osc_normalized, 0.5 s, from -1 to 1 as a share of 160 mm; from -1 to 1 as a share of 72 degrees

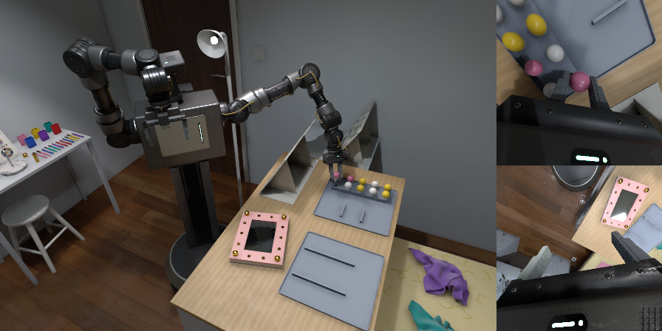R 383 -50 552, 0 0 -100, 0 100 0, 110. L 254 700 101, 29 1 -96, 4 -100 0, 33. Base. Camera 1365 -7 1100, -79 18 -59, 27 96 -6

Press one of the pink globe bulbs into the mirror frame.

[0.000, 0.000, 0.000, 0.000, 0.000, 0.000, -1.00, 0.372, -0.603, 0.130, -0.001, -0.002, -0.054, 0.58, 0.000, 0.000, 0.000]
